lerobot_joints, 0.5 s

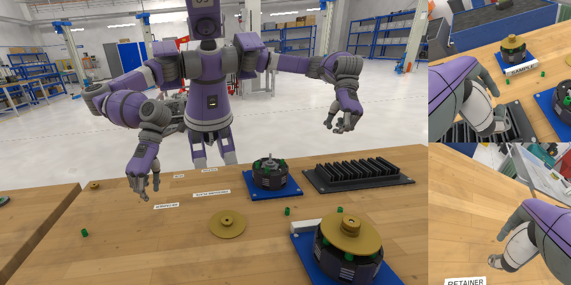R joints 87 59 -77 107 38 -83 86, 535 -305 89, 1 -2 -100, 81 -58 2, 15, tips 15 25 124, 15 68 125, 7 43 74, -10 40 66. L joints 78 67 -54 99 86 -56 23, 538 260 166, -7 -37 -93, -98 18 0, 7, tips 18 -31 106, 18 -63 108, 6 -43 74, -10 -40 66. Torso joints 468. Base. Camera 1045 -217 440, -89 18 -41, 24 97 -9
{"right_j1.pos": 87.5, "right_j2.pos": 58.9, "right_j3.pos": -76.8, "right_j4.pos": 107.3, "right_j5.pos": 38.1, "right_j6.pos": -83.1, "right_j7.pos": 86.4, "right_grip.pos": 16, "right_thumb_x.pos": 15.1, "right_thumb_y.pos": 25.3, "right_thumb_z.pos": 124.3, "right_index_x.pos": 14.8, "right_index_y.pos": 68.0, "right_index_z.pos": 125.2, "right_middle_x.pos": 6.7, "right_middle_y.pos": 43.3, "right_middle_z.pos": 74.1, "right_ring_x.pos": -9.9, "right_ring_y.pos": 40.5, "right_ring_z.pos": 65.9, "left_j1.pos": 78.2, "left_j2.pos": 66.6, "left_j3.pos": -53.5, "left_j4.pos": 98.6, "left_j5.pos": 86.1, "left_j6.pos": -55.6, "left_j7.pos": 22.6, "left_grip.pos": 7, "left_thumb_x.pos": 17.8, "left_thumb_y.pos": -31.0, "left_thumb_z.pos": 106.0, "left_index_x.pos": 17.8, "left_index_y.pos": -62.6, "left_index_z.pos": 107.9, "left_middle_x.pos": 6.4, "left_middle_y.pos": -43.3, "left_middle_z.pos": 74.4, "left_ring_x.pos": -9.9, "left_ring_y.pos": -40.3, "left_ring_z.pos": 65.7, "t1.pos": 468.5, "forward.pos": 0.0, "left.pos": 0.0, "turn_left.pos": 0.0}

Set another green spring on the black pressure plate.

{"right_j1.pos": 83.3, "right_j2.pos": 65.1, "right_j3.pos": -73.6, "right_j4.pos": 92.3, "right_j5.pos": 40.2, "right_j6.pos": -74.0, "right_j7.pos": 83.2, "right_grip.pos": 16, "right_thumb_x.pos": 15.2, "right_thumb_y.pos": 25.0, "right_thumb_z.pos": 124.3, "right_index_x.pos": 14.6, "right_index_y.pos": 67.9, "right_index_z.pos": 125.2, "right_middle_x.pos": 6.6, "right_middle_y.pos": 43.3, "right_middle_z.pos": 74.2, "right_ring_x.pos": -9.8, "right_ring_y.pos": 40.5, "right_ring_z.pos": 65.7, "left_j1.pos": 78.2, "left_j2.pos": 66.5, "left_j3.pos": -53.6, "left_j4.pos": 98.4, "left_j5.pos": 86.1, "left_j6.pos": -55.5, "left_j7.pos": 22.5, "left_grip.pos": 7, "left_thumb_x.pos": 17.7, "left_thumb_y.pos": -31.1, "left_thumb_z.pos": 106.8, "left_index_x.pos": 17.8, "left_index_y.pos": -62.3, "left_index_z.pos": 107.8, "left_middle_x.pos": 6.4, "left_middle_y.pos": -44.0, "left_middle_z.pos": 73.9, "left_ring_x.pos": -9.9, "left_ring_y.pos": -40.6, "left_ring_z.pos": 65.0, "t1.pos": 469.0, "forward.pos": 0.0, "left.pos": 0.0, "turn_left.pos": 0.0}
